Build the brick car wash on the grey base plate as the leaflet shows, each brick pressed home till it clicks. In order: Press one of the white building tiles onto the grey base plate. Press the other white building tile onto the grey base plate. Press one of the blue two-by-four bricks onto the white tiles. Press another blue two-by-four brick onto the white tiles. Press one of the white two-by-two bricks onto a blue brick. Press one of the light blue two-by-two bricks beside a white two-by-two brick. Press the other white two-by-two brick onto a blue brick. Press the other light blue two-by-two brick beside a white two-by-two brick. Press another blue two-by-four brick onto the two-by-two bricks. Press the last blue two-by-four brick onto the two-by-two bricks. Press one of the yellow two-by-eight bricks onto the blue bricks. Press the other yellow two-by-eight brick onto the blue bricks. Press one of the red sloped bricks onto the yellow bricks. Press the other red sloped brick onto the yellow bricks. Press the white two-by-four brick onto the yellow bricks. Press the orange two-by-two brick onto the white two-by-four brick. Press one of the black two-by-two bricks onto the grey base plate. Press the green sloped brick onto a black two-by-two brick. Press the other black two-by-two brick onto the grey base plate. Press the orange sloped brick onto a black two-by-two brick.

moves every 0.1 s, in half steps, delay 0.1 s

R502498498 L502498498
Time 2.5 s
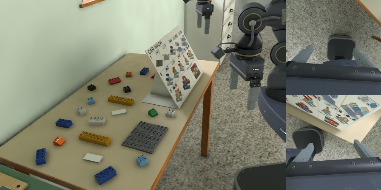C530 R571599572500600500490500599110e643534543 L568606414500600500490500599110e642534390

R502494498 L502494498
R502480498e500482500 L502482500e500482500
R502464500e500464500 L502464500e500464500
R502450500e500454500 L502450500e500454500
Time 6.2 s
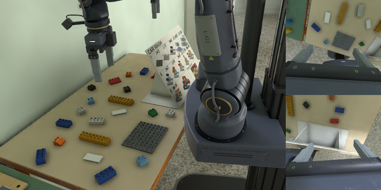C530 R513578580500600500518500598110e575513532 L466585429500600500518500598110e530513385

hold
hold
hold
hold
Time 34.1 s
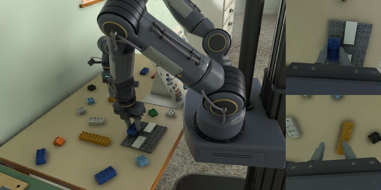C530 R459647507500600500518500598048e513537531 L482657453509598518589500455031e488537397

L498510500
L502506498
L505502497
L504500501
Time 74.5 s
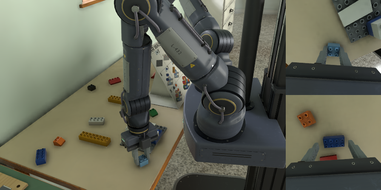C530 R492656597500600500539500592081e542544566 L490660413500600500587500549031e500526394

L516448532500526500500
L526442554500544500500
L533444572500558500500
L538456579500566500500
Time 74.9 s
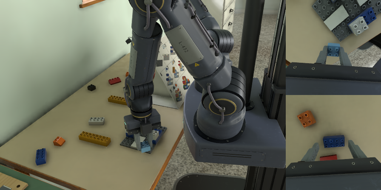C530 R492655597500600500539500592081e542544566 L495649423499600499598501522031e509520391

L537470583500568498500
L537482581500566498500
L534498576502562500500
L532512567502556500500
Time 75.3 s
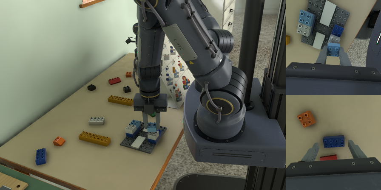C530 R492655597500600500539500592081e542544566 L502645440500600499597500474031e507521398

L523526549500540500500
L514534525500522500500
L504530509
L502518500
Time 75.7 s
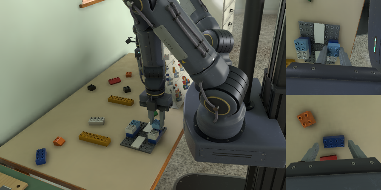C530 R492656597500600500539500592081e542544566 L505651447500600499589500455031e501525409

hold
hold
hold
L499504494
L498510491
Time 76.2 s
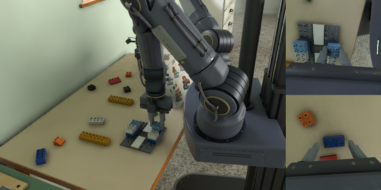C530 R492655597500600500539500592081e542544566 L505652447500600500589500455031e501525409

L498514491
L499512494500502500500
L501506494
L503502494
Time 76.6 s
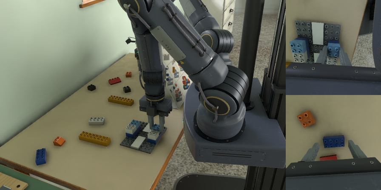C530 R492656597500600500539500592081e542544566 L505655446500600500589500455031e499526411

L498500498
L494500501
L498502500
L507502495
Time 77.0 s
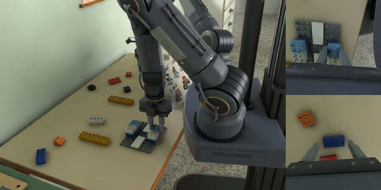C530 R492656597500600500539500592081e542544566 L504655446500600499589500455031e499526411

L507506495
L502512498
L502516498
L502516498
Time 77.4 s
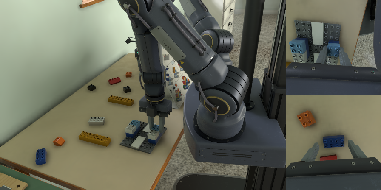C530 R492655597500600500539500592081e542544566 L505655446500600499589500455031e499527412

hold
hold
L502508498
L502504498
L502502498
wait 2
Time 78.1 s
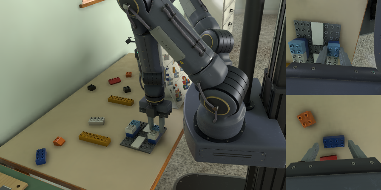C530 R492656597500600500539500592081e542544566 L505655446500600500589500455031e499527412

R504512499
R504526499
R504528499
R502520500
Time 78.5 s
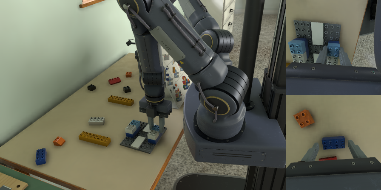C530 R493660597500600500539500592081e540547567 L505655446500600500589500455031e499527412

R502512498
R500506498500500502460 L502502498500500500511
R500500498500500502460
R500498498500500500460
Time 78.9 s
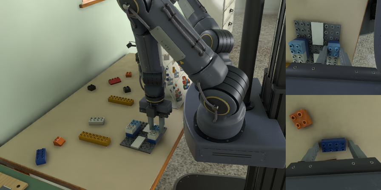C530 R493662597500600500539501592081e540548568 L505655446500600500589500455032e499527412

hold
R502498498502500500460
R502498498502500500460
R501496496500500500490 L500496498
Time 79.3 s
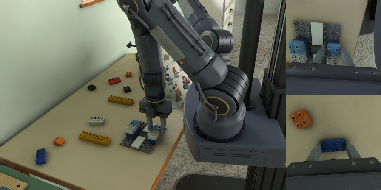C530 R493662597500600500539500592063e540547568 L505656446500600499589500455042e499527412

R491488482500500500490 L498478500500498500500
R481478464500500500490 L491458496500492500500
R467472437 L458450488502472500500
R457474414500502500500 L420456481502450500539
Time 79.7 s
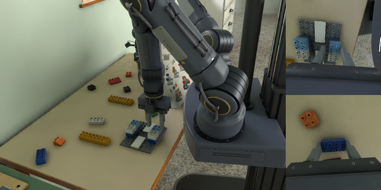C530 R489658590500600500539500592063e538544564 L501649445499600500593500463042e502524403

R453476397 L392470477500434500500
R453476387 L379480475500424500500
R455476383 L373490471500420500500
R460478382500502500500 L375494472500420500500
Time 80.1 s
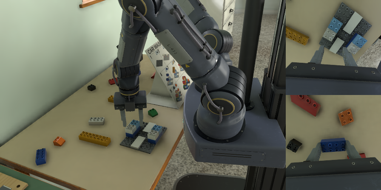C530 R479654568500600500540500592063e532538555 L476644440500600500599500514065e501525396

R464482379 L375498474500420500500
R469482378498502500500e473486458 L377502474500422502500e459536502
R475482377 L375506474500420502500e456542508
R481484378 L377508474500422502500
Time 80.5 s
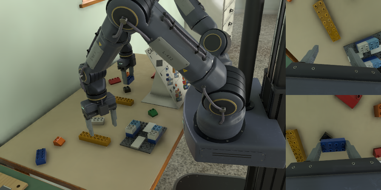C530 R472650543500600500541500591063e526534545 L450645435501600500575500566081e493532396

R485484377500502502500 L375508474500422502500
R489484376 L375510474500422502500
R496486373500502500500 L375514474500420502500
R500488374 L377516474500422502500
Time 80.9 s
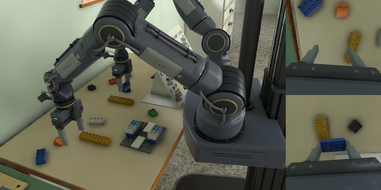C530 R469647516500600500542500591063e520531532 L423647429501600500526500597081e482545402

R507488377498502500500 L386520478500428502500
R512488374 L394522480500434502500
R516488373 L418524484502448502500
R522492376500502500500e482498435 L445524489502466502500
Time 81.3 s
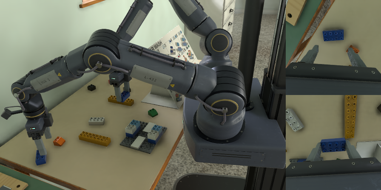C530 R471645490500600500543500590063e517529518 L401652425501600500479500598081e472564407

R527492381 L474520495500484502500
R531494380 L492516498500494502500
R534498388
R534502399500502500500
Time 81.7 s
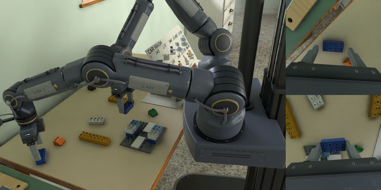C530 R477644465500600500544500590063e515528504 L398655424500600500471500596081e470570408

R527506422
R521510445
R511514474
R505514493
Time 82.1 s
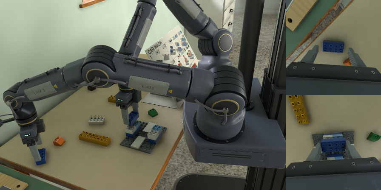C530 R481646453500600501545499589063e514530494 L398655424500600500472500596081e470570408

hold
L502498500
hold
hold
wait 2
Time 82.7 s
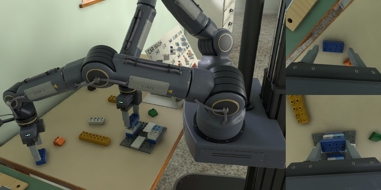C530 R481648453500600500545500589063e513530494 L398655424500600500472500596081e470570408

R502500502 L504498503
hold
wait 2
R501502504498500500500
R501506504
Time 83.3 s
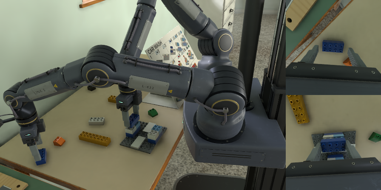C530 R481648453500600500545500589063e513530494 L398655424500600500472500596081e470570408

R501510504 L502498502
R502512500
R502508498
R505502497
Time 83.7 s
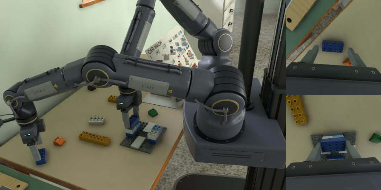C530 R481650453500600500545500589063e512531494 L398655425500600500472500596081e470570408

R506500503
R503500507
R499502504
R496502497
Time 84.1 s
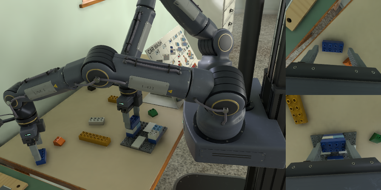C530 R481650454500600500545500589063e512531494 L398655425500600500472500596081e470570408

R499508496
R502516498
R504522501
R504526501
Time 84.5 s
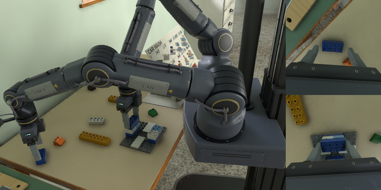C530 R481650453500600500545500589063e512532493 L398655425500600500472500596081e470570409

R504524501
R504522501
R504512501
R504504501
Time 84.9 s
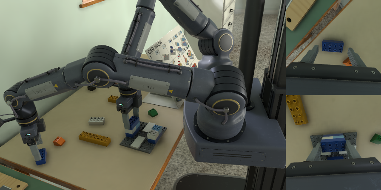C530 R481651453500600500545500589063e512532493 L398656425500600500472500596081e470571409

R504502501
hold
hold
hold
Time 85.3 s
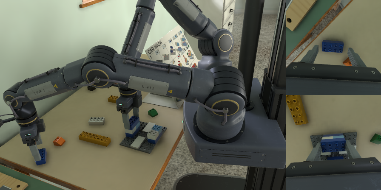C530 R481651453500600500545500589063e512532493 L398655425500600500472500596081e470570408

L504512499
L506526499
L506528499
L502520500
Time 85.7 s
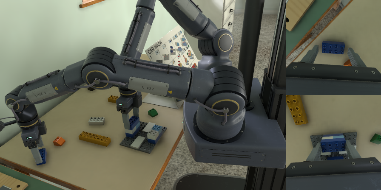C530 R481651453500600500545500589063e512532493 L398660424500600500472500596081e470572408

L502512500
R504502501500502498511 L502508500498500500460
L502500500498500500460
R504502503500500500500 L504498503500500500460
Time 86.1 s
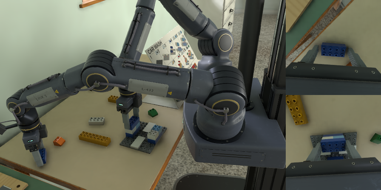C530 R481651453500600500546500589063e512532493 L398662424500600500472500596075e470574409

L504498501500500500460
L502498500500500500460
L502498500500500500490
R500496500 L504496501500500500490
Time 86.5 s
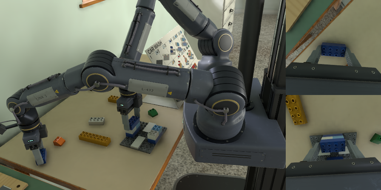C530 R481651454500600500545500589074e512532493 L398662424500600500472500596063e470574409

R497478504 L514480503500502500490
R491456513 L527464505500506502500
R474446540e512484553 L557452511500512502500
R457448567500500500475 L585450514500516500500
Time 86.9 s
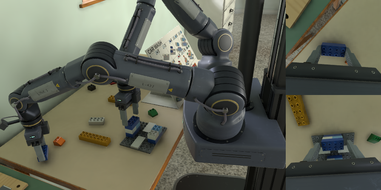C530 R478644457500600500545500589074e514529499 L404656425499600500476500597063e473562407

R445466593 L604454520500520498500
R442484609500498500500 L618458521500524498500
R451504617 L620466521500526498500
R460516625 L624468522500526498500
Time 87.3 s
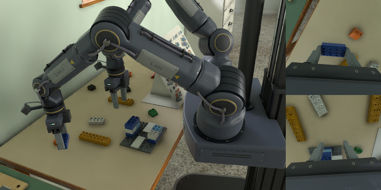C530 R467640478500600499545500590049e515529513 L427647429499600500492500600063e485541404

R473528627 L626472522500526498500
R484534623502498502500 L624476522500524500500e556442486
R496538617 L626480522500526500500e556448486
R505540603 L626482522498526498500
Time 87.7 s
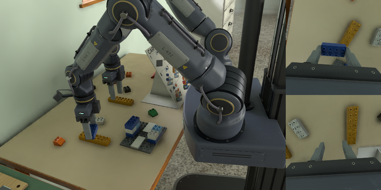C530 R463647504500600500544500590049e514533526 L453642434499600500510500599063e497527401

R507540579500500500500 L626486520498526498500
R507536550 L624488520500526498500
R504528523 L626494520500526498500
R503518507 L626498522500526500500
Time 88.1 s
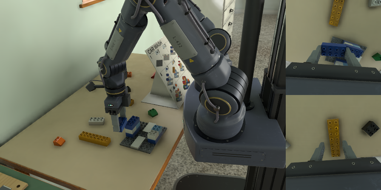C530 R464654516500600500544500590049e513537532 L479640439500600500529500596063e509519401

R502508500 L618508521500524500500
L601516515500520498500
R500500498 L575524510500516498500
L549530508500510498500
